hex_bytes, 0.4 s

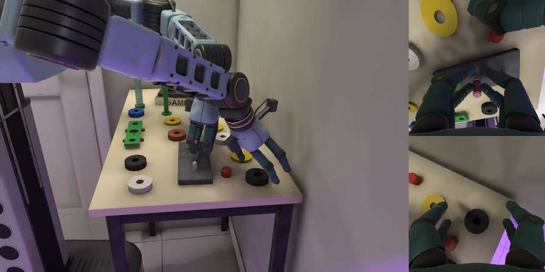R 134 377 636, 42 87 27, 54 0 -84, 100, tips 18 -58 131, 19 58 131, -19 58 131, -19 -58 131. L -7 375 699, -11 99 3, -24 0 -97, 6, tips 19 12 130, 19 -10 129, -19 -13 130, -19 14 130. Base. Camera 424, 0 44 90, 100 0 0

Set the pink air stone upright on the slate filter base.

8008008008008008001B9800800800800800800800800800800800800800800800800800800FFF80079F7DC8008857C48008857B780077B7C2800800800
